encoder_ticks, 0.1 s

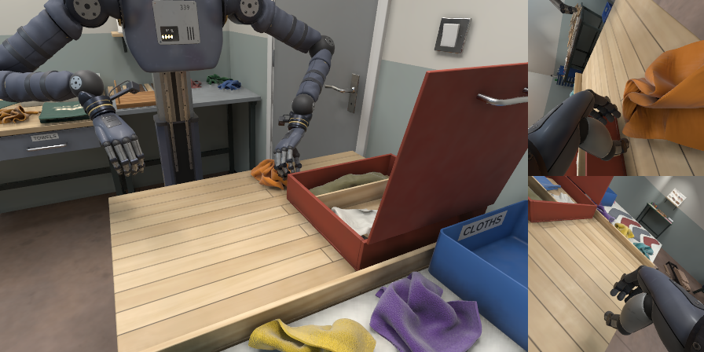R joints -6 58 -28 139 22 -58 42, 370 -189 951, 5 11 -99, 94 32 9, 28, tips 15 25 124, 21 68 126, 4 68 125, -13 69 121, -28 70 109. L joints 1 68 -46 116 47 -21 -39, 385 253 848, 42 10 -90, -25 97 -1, 38, tips 15 -20 125, 21 -73 125, 4 -74 125, -12 -74 121, -28 -76 109. Torso joints 809. Base. Camera 1165 -195 1304, -81 37 -46, 41 91 1
1984,2706,1727,3624,2296,1389,2528,28,15,25,124,21,68,126,4,68,125,-13,69,121,-28,70,109,2061,2819,1527,3368,2583,1810,1602,38,15,-20,125,21,-73,125,4,-74,125,-12,-74,121,-28,-76,109,809,0,0,2048

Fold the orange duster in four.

1983,2706,1728,3624,2296,1390,2528,28,15,25,124,21,68,126,4,68,125,-13,68,121,-28,71,109,2083,2801,1503,3333,2605,1821,1572,38,15,-20,124,21,-73,125,4,-74,125,-12,-74,121,-28,-75,109,809,0,0,2048
